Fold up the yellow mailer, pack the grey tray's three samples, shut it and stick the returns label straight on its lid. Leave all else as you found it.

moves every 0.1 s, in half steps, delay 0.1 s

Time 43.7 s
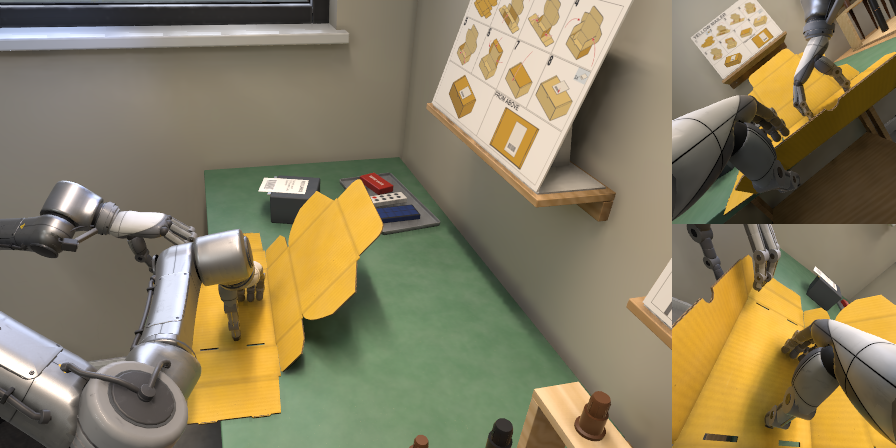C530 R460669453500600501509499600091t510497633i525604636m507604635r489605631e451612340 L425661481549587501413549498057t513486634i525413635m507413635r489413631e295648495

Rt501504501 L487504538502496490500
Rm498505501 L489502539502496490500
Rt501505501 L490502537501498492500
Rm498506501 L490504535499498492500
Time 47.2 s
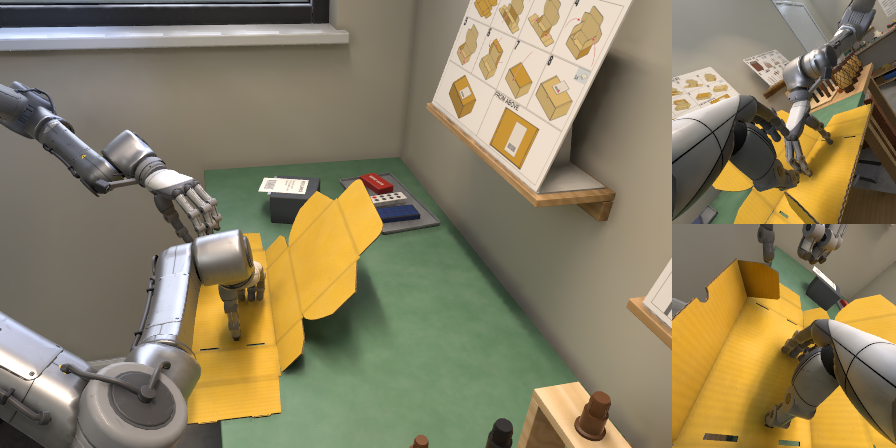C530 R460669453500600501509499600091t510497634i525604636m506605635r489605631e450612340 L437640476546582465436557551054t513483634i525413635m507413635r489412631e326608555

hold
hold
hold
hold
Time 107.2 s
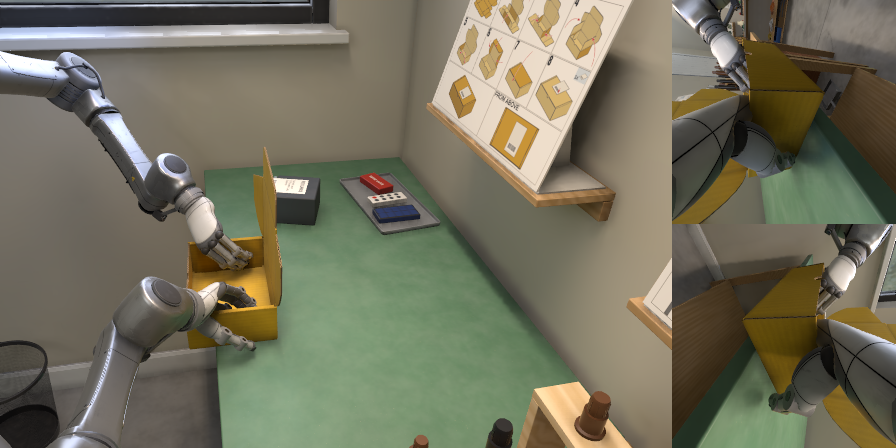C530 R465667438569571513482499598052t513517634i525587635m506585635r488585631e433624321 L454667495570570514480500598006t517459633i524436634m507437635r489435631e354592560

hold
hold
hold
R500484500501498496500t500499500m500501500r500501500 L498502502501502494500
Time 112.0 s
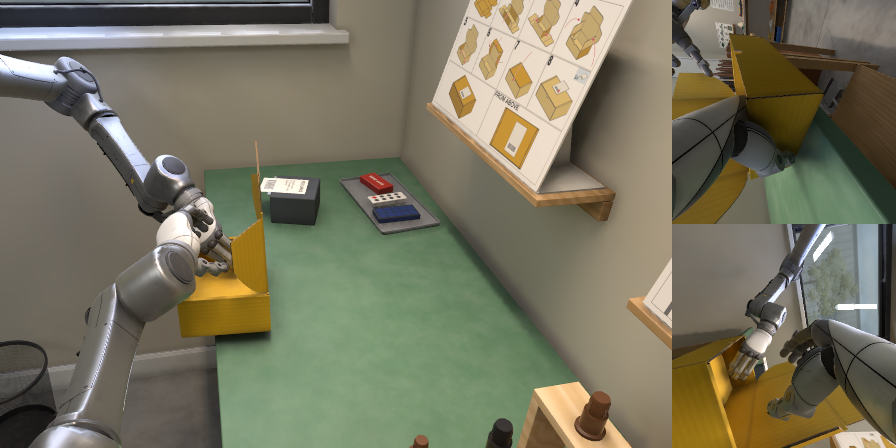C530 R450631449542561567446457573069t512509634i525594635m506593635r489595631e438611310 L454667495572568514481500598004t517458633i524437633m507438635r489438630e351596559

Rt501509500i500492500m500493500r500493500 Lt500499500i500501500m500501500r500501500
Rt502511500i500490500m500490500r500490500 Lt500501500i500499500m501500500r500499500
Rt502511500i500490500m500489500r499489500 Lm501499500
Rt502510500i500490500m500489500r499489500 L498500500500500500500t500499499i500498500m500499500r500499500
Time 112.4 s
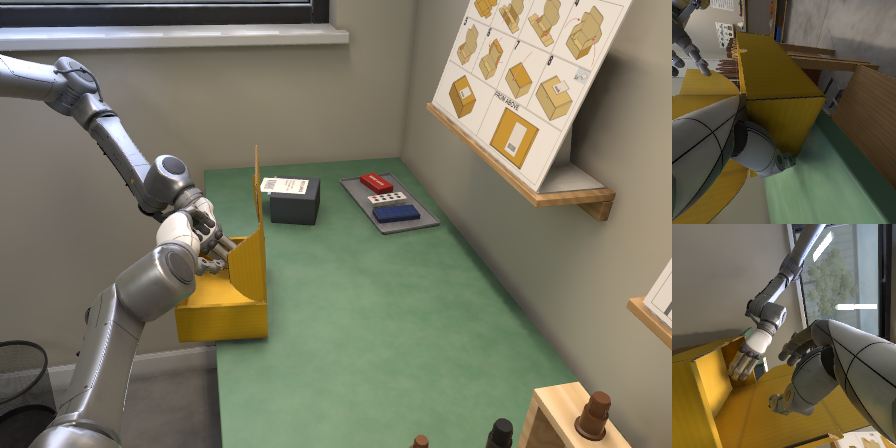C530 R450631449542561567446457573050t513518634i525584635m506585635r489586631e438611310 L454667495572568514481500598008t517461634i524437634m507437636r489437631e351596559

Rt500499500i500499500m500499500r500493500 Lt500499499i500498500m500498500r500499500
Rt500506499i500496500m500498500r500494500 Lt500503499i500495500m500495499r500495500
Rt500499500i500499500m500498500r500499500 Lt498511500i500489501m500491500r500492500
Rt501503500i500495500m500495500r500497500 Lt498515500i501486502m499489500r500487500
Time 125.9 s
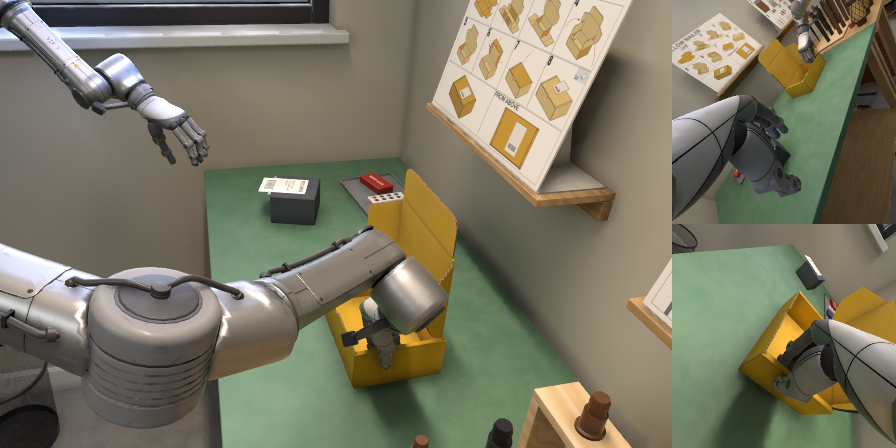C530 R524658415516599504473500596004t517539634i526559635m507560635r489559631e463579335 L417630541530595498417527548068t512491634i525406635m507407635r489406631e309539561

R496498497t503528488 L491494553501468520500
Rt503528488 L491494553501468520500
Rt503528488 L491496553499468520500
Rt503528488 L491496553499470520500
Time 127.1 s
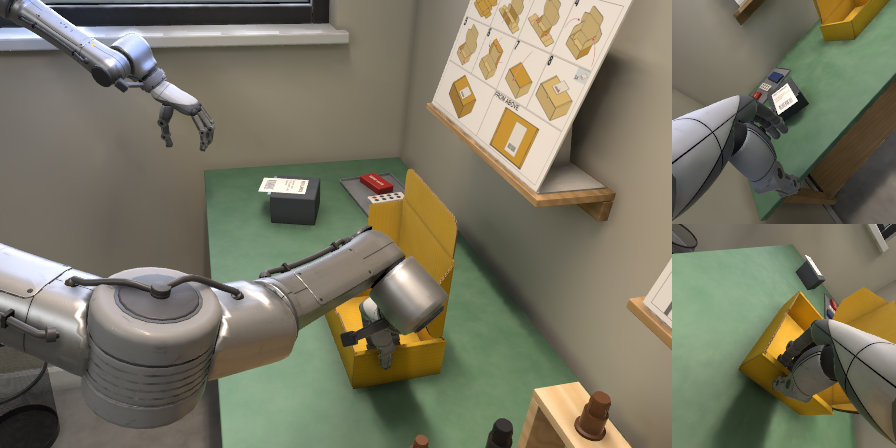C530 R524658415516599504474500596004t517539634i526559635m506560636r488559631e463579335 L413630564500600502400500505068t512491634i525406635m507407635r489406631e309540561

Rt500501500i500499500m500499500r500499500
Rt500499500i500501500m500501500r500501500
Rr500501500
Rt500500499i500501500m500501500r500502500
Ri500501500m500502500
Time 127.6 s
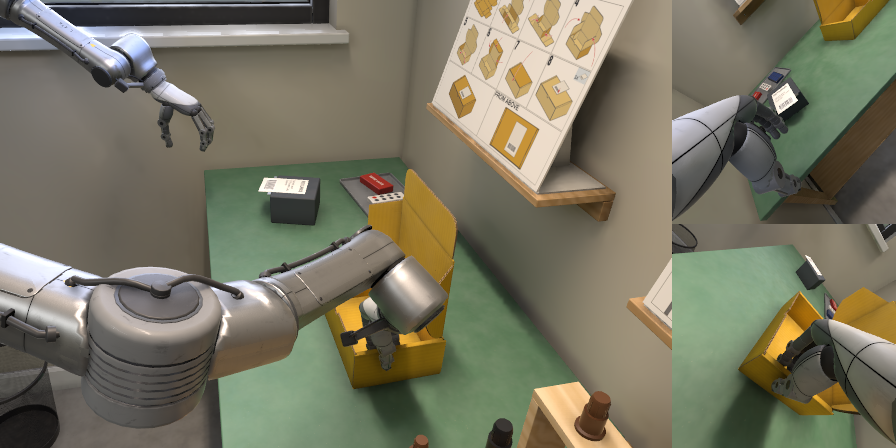C530 R524658415516599504474500596008t516536635i526561636m506561636r488560631e463579335 L413630564500600502400500505068t512491634i525406635m507407635r489406631e309540561

Rt499496500i500505500m500506500r500505500
Rt499493499i500510499m500509499r500508500
Rt499491500i499511500m500510500r500511500
Rt498491500i499511500m500510500r500512500
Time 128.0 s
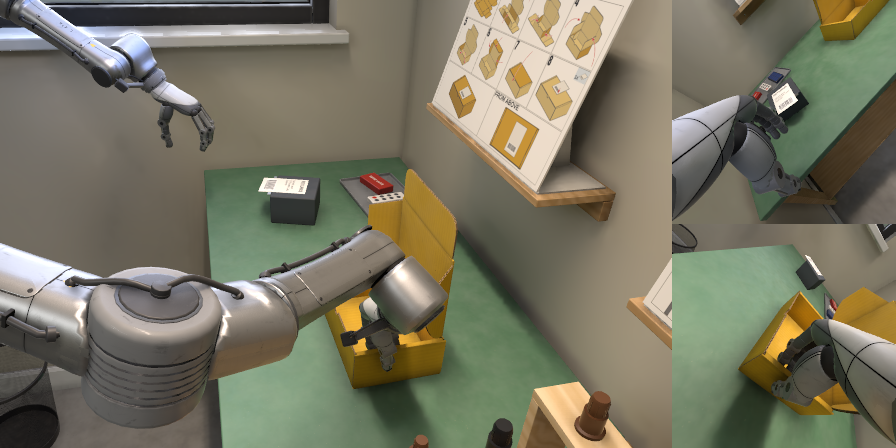C530 R524658415516599504474500596017t516533634i526566635m506567635r488566631e463579335 L413630564500600502400500505068t512491634i525406635m507407635r489406631e309540561

Rt498490500i500510500m500510500r500511500
Rt499493500i500508500m500508500r500508500
hold
Rt500499500
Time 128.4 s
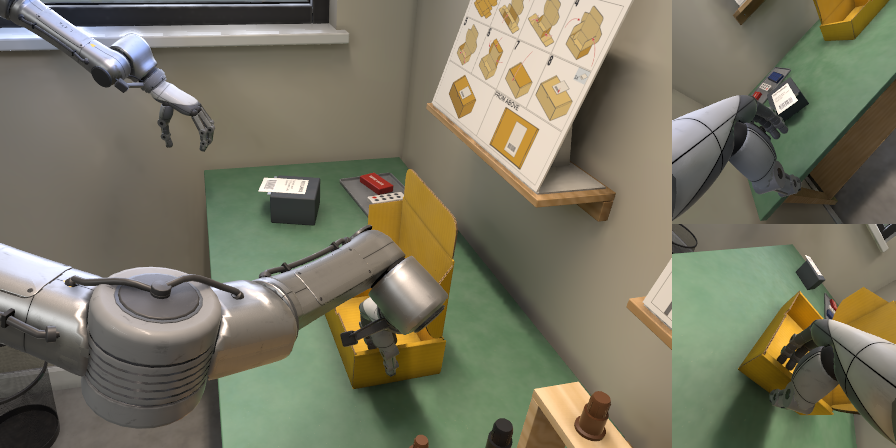C530 R524658415516599504474500596039t514522634i525578635m506578635r488579631e463579335 L413630564500600502400500505068t512491634i525406635m507407635r489406631e309540561

hold
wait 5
R494474497
R487432496e502456478
R474404487e499436459
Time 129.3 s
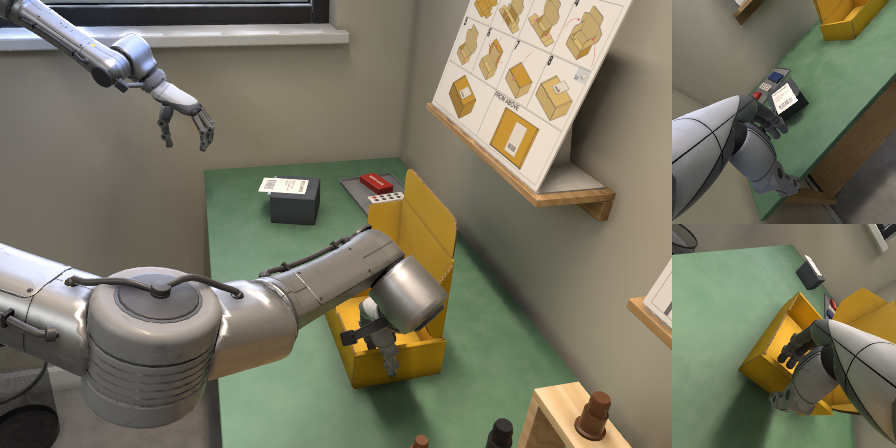C530 R523656415516599504474500596045t514520634i525581636m506581635r488581631e463578335 L413631564500600502400500505068t512491634i525406635m507407635r489406631e309540561

R457406480500502500500e491440446
R438422473500504500500e482444436
R421436464502504500500e472446424
R410454466504506503500e468456426
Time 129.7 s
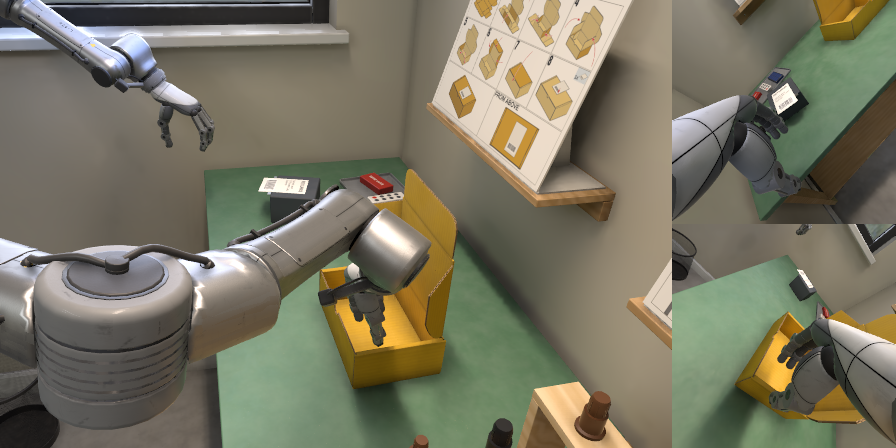C530 R517640413517598504475501597045t514520634i525581636m506581635r488581631e461565322 L413630564500600502400500505068t512491634i525406635m507407635r489406631e309540561

R402474477507508505500e465472433
R400494493515510507500e467490442
R396514505521512510500e470508450
R394524514523514510500
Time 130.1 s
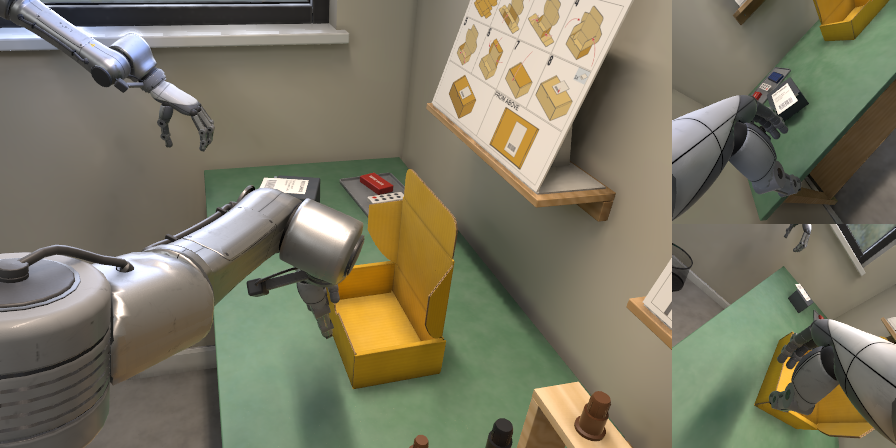C530 R498631408517598506480497598045t514520634i525581636m506581635r488581631e453557307 L413630564500600502400500505068t512491634i525406635m507407635r489406631e309540561

R392528516523514508500
R391526518525514508500
R389528518527514509500
R387528517527514509500
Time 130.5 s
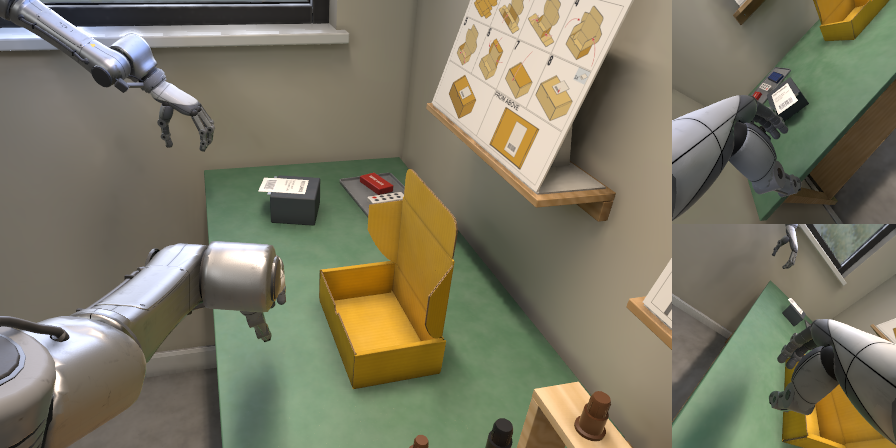C530 R477636412513597520490481598045t514520634i525581636m506581635r488581631e446565298 L413630564500600502400500505068t512491634i525406635m507407635r489406631e309540561

R390528516525514508500
R394528516525514508500
R393528518525514508500
R393528518525514508500
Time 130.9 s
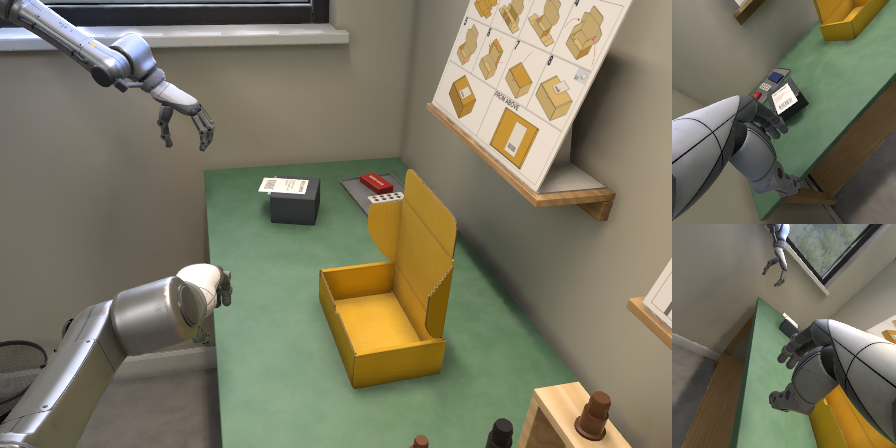C530 R451642417509592537503462593045t514520634i525581636m506581635r488581631e431593290 L413630564500600502400500505068t512491634i525406635m507407635r489406631e309541561

R394530516525516506500
R417524512519512505500
R457512505510506502500
hold
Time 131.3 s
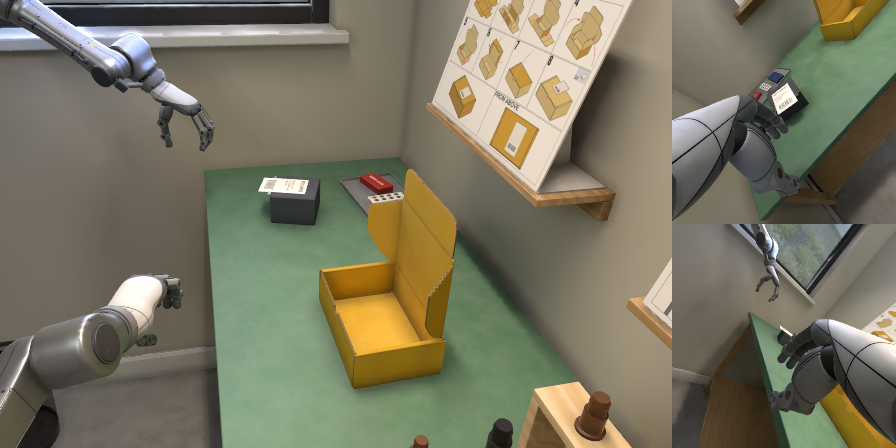C530 R430647421509586551514448584045t514520634i525581636m506581635r488581631e405620289 L413630564500600502400500505068t512491634i525406635m507407635r489406631e309541561

hold
hold
R498500498
hold
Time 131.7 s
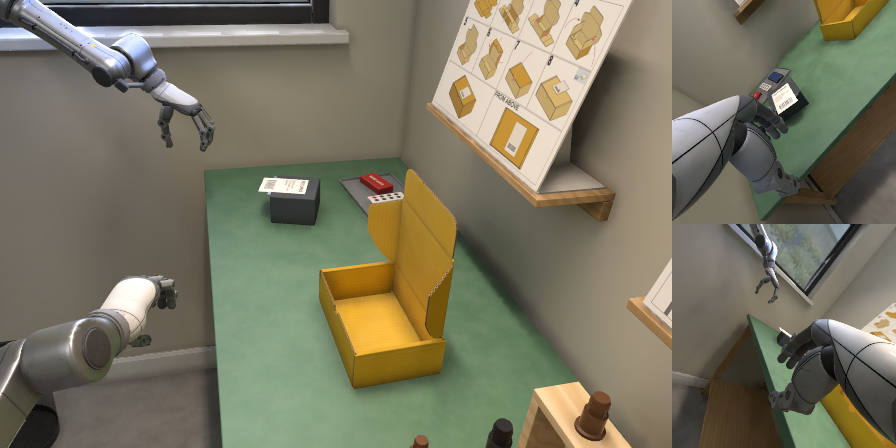C530 R429648422510585552515447584045t514520634i525581636m506581635r488581631e403622289 L413631564500600502400500505068t512491634i525406635m507407635r489406631e309541561

R496500497
hold
R498500498
hold
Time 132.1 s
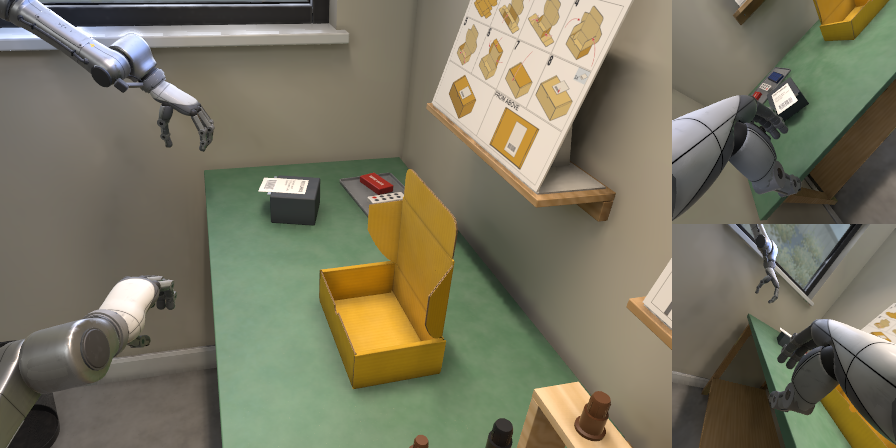C530 R429648422510585552515447584045t514520634i525581636m506581635r488581631e403622289 L413630564500600502400500505068t512491634i525406635m507407635r489406631e309541561

hold
B501501497
B503504490
B505509479
B508513466
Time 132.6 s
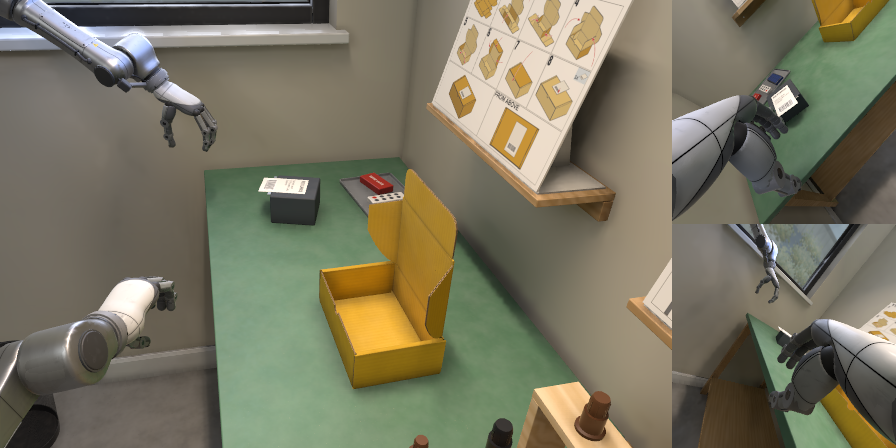C530 R430648421511585552516447583045t514520634i525581636m506581635r488581631e402622289 L416630564500600502400500507068t512491634i525406635m507407635r489406631e311541562

B511517455
B514521446
B517524438
B519527430
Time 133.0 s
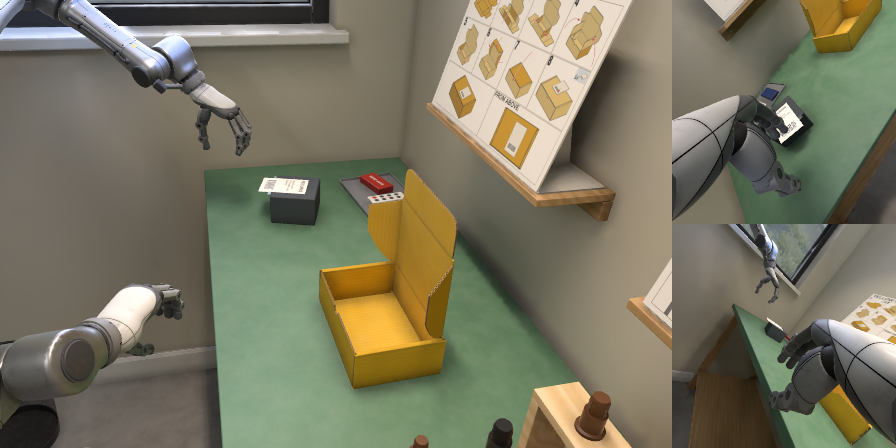C530 R433648416518585550528447580045t514520634i525581636m506581635r488581631e389622290 L440630560501600502402500521068t512491634i525406635m507407635r489406631e332541571

B520529425
B521530421
B522530419
B522530419
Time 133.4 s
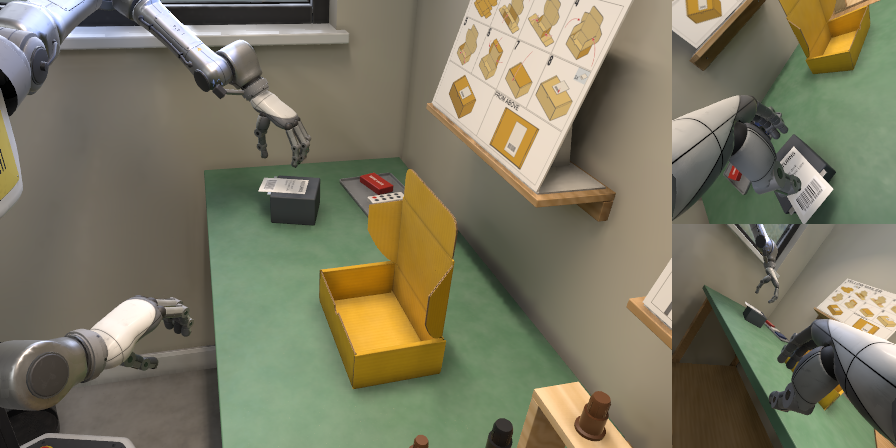C530 R438648408528585545545447572045t514520634i525581636m506581635r488581631e367622294 L476630546501600502409500542068t512491634i525406635m507407635r489406631e372541581

B521530421
B520529424
B519527430
B517524437
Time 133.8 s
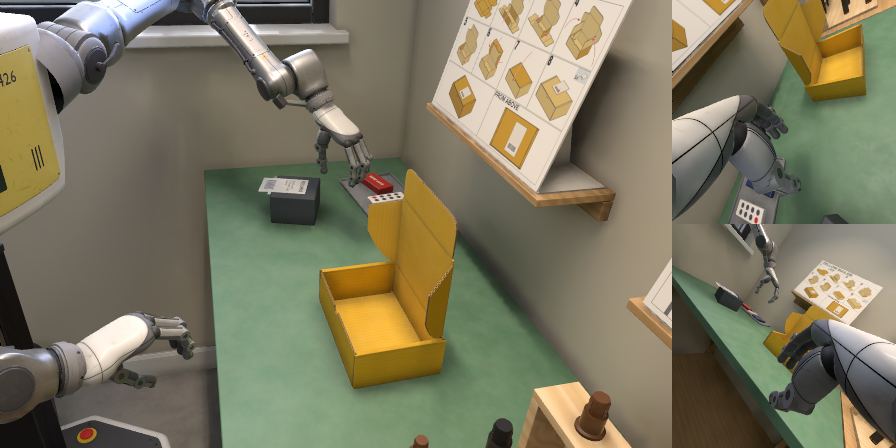C530 R440648399536585538558447562045t514520634i525581636m506581635r488581631e345622303 L505631527501600502419500559068t512491634i525406635m507407635r489406631e416541582

B514521445
B511517455
B509513465
B506509478
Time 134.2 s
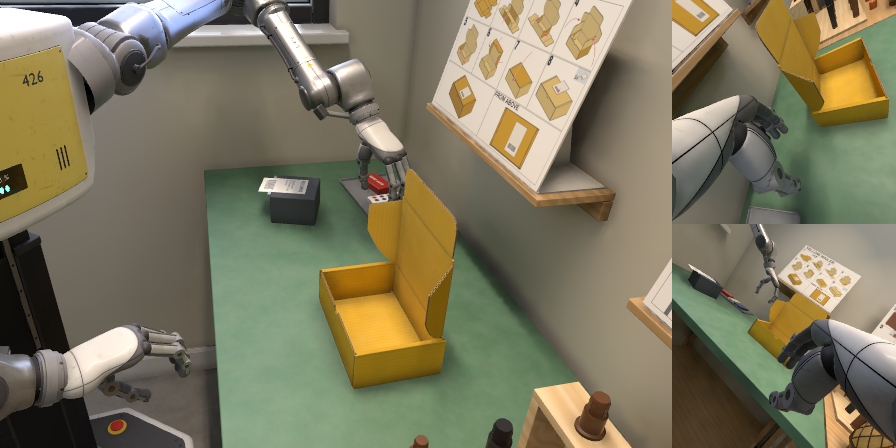C530 R441648392542585532568447551045t514520634i525581636m506581635r488581631e331622313 L526631508501600501430500572068t512491634i525406635m507407635r489406631e447541576

B503505489
hold
hold
hold
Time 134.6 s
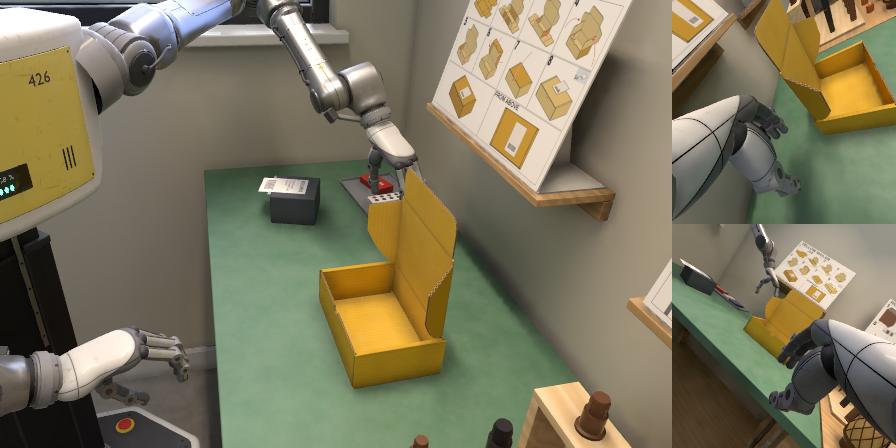C530 R441648390544585530570447548045t514520634i525581636m506581635r488581631e328622316 L531630502502600501433500575068t512491634i525406635m507407635r489406631e455541574

hold
hold
L503512543503510496500t500498500i500503500m500502500r500502500
L506526584504520490500t500494500
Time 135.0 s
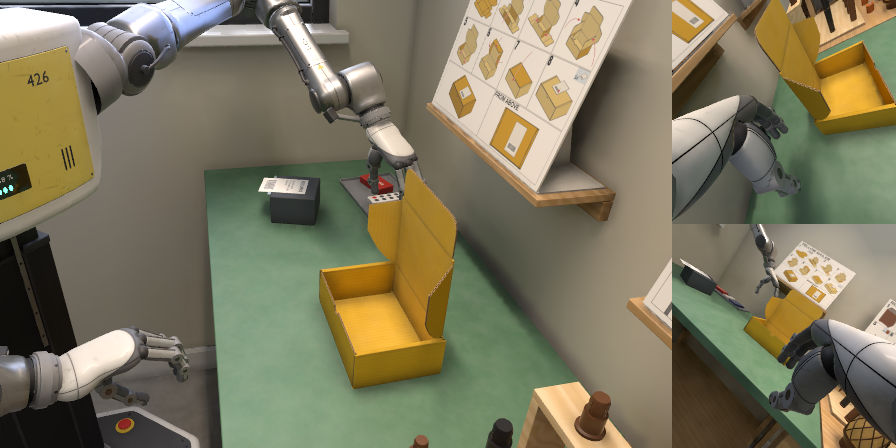C530 R441648390543585530570447548045t514520634i525581636m506581635r488581631e328622316 L531631503502600501434500575068t512491634i525406635m507407635r489406631e455541574

L508530599504522489500t500500499i500501500m500501500
L509526593504520489500t500496500i500503500m500502500
L509526591506522489500t500502500i501500500m500501500
L508528595506524489500t500501500i501500500
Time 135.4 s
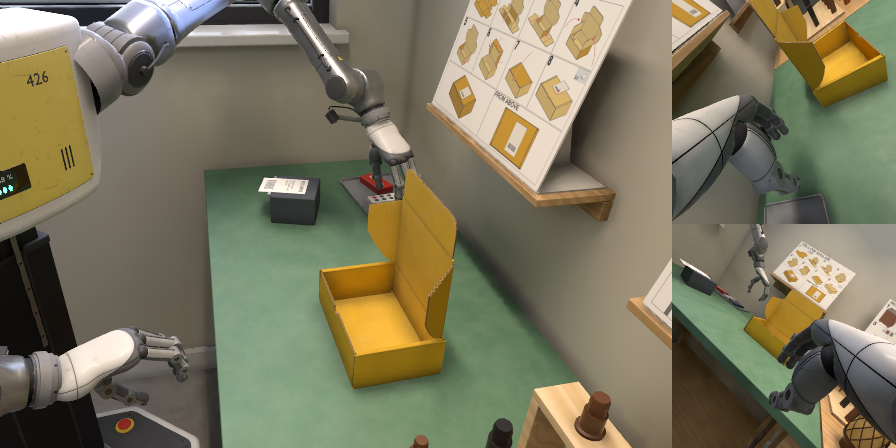C530 R441648390544585530570447548045t514520634i525581636m506581635r488581631e328622316 L533637520509600503445503583063t512488634i525409635m507409635r489408631e455532571

L510528599506524489500i500499500
L509528603506526489500
L506532607506526489500
L509532605504526489500e480584531
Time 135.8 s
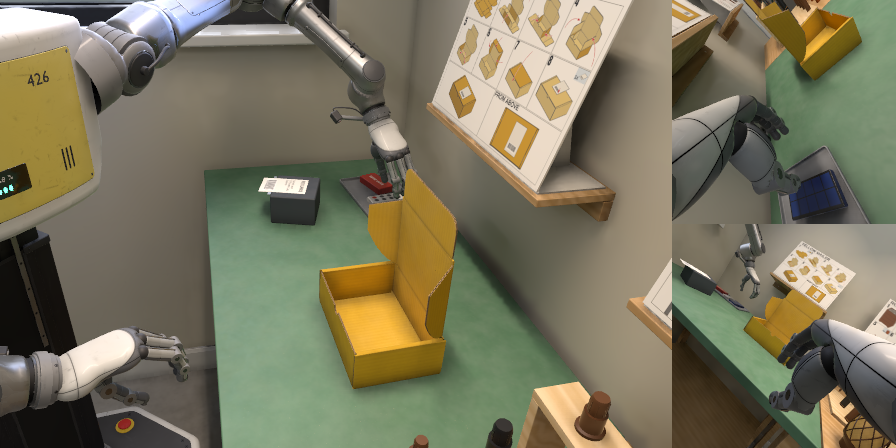C530 R441648390544585530570447548045t514520634i525581636m506581635r488581631e328622316 L537644544520598504463504593064t512489634i525409635m507409635r489408631e455538573

L506526586504520490500e477584530
L500514549
L498500510502504498500
hold
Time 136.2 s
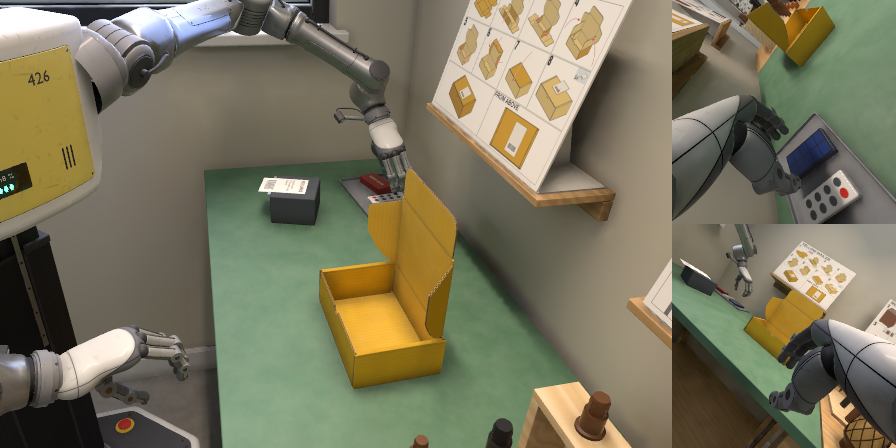C530 R441648391544585530570447548045t514520634i525581636m506581635r488581631e328622316 L539649558526597502474505596064t512489634i525409635m507409635r489408631e451552578

L496498497502500500500
hold
hold
L505520495499500508500
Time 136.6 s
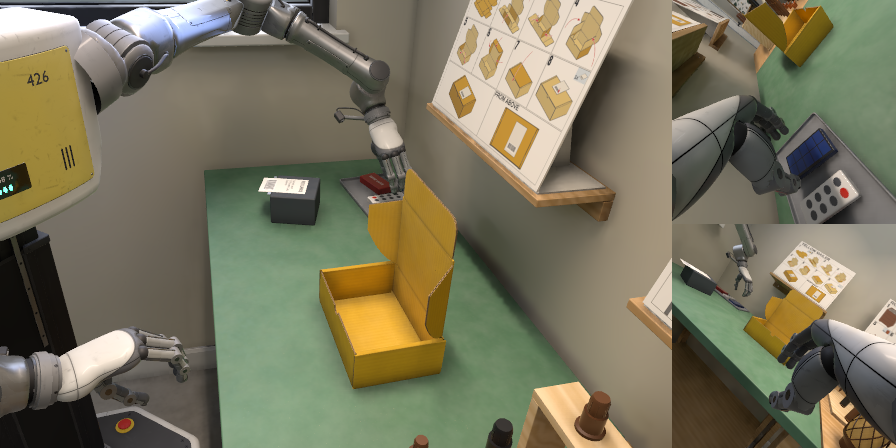C530 R441648390543585530570447548045t514520634i525581636m506581635r488581631e328622316 L539649558526597503474504597064t512489634i525409635m507409635r489408631e451552578

L513544486495500515500
L519556481495500517500
L519554483495500515500
L510544488498500510500
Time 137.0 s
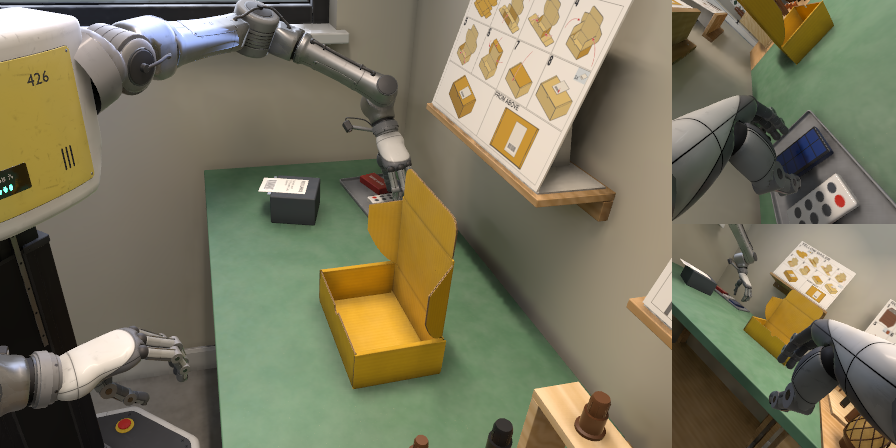C530 R441648391543585530570447548045t514520634i525581636m506581635r488581631e329622316 L542658556516599500474504597064t512489634i525409635m507409635r489408631e454565577

L501536494
L494530497
L496526499
L498516500
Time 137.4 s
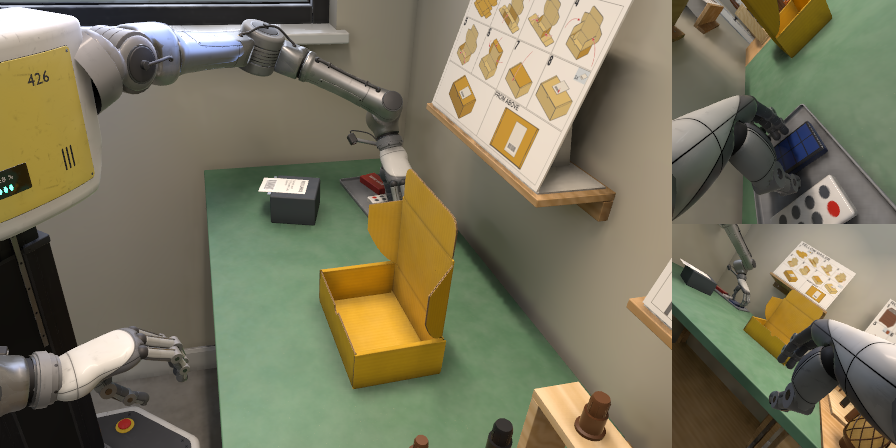C530 R441648390544585530570447548045t514520634i525581636m506581635r488581631e328622316 L542666554512599500474504597064t512489634i525409635m507409635r489408631e457574575

hold
hold
L498502500t500497500i500502500m500502500r500502500
Lt501494500i500505500m500505500r500505500
L498504500m500505500r500505500
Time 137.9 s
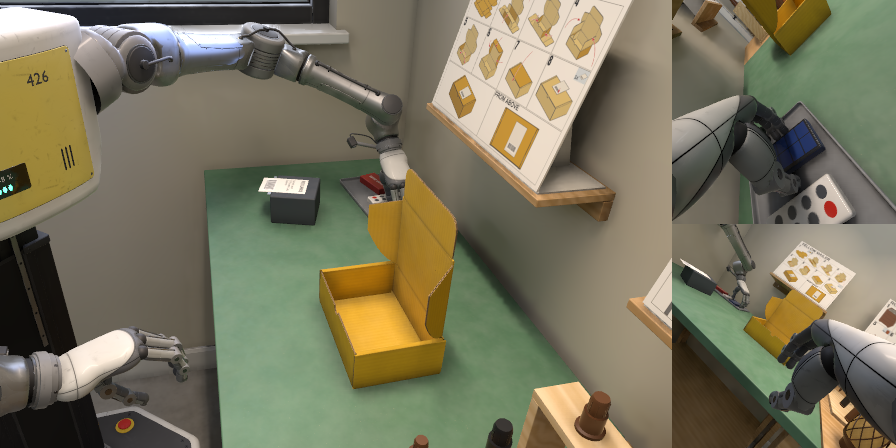C530 R441648390544585530570447548045t514520634i525581636m506581635r488581631e328622316 L543668554513599500474503596064t512490634i525410635m507410635r489408631e458576574

Li500505500m500505500r500505500
L496504499498500500500t501495500i500505500m500505500r500505500
Lt501495500i500505500m500505500r500505500
Lt501495500i500505500m500505500r500505500
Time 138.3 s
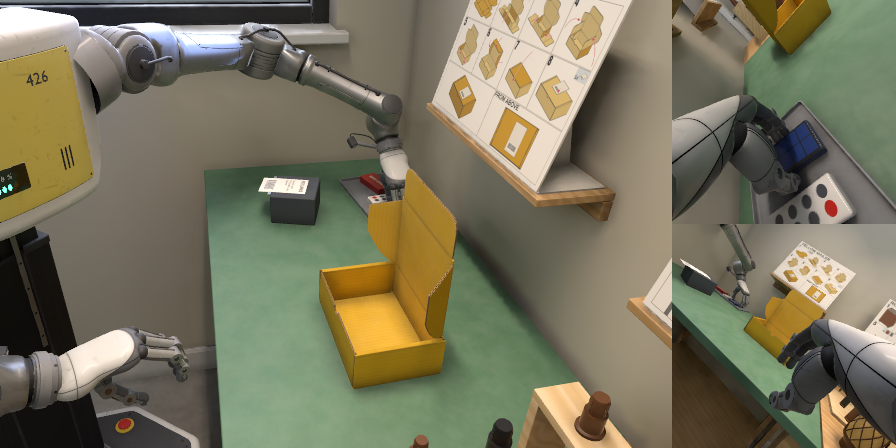C530 R441648390544585530570447548045t514520634i525581636m506581635r488581631e329622316 L543668554513599500474503596056t512488634i525415636m507416635r489415631e458576574

Lt500499500i500505500m500500499r500505500
Li500505500m500499500r500504500
L496500499i500506500r500499500
L496482501i500501499r500499500
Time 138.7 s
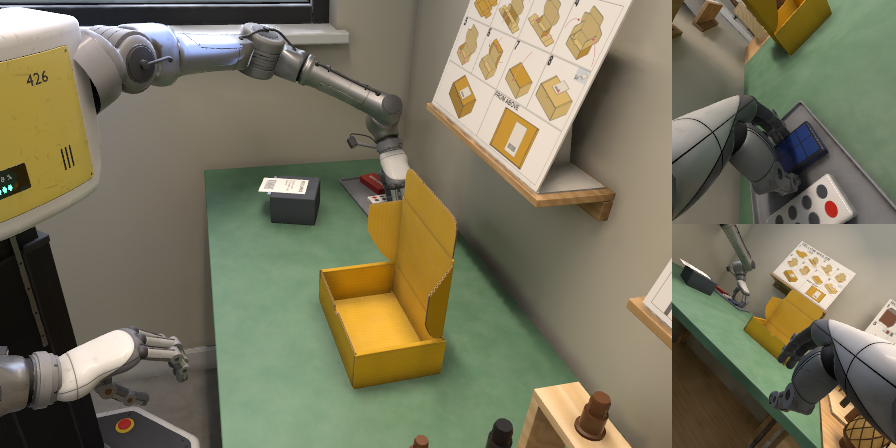C530 R441648390544585530570447548045t514520634i525581636m506581635r488581631e329622316 L543668554513599500474504596054t512489634i525418636m507417635r489420631e458576574

L493460503t501491500i500503499m500502499r500501500e497464508
L489436506501500494500t501484499i499507499m500504499e487434514
L482426511504500490500t501480498i499511499m500505499r500502500
L475422516504500487500t501482498i499512498m500505499r500502500
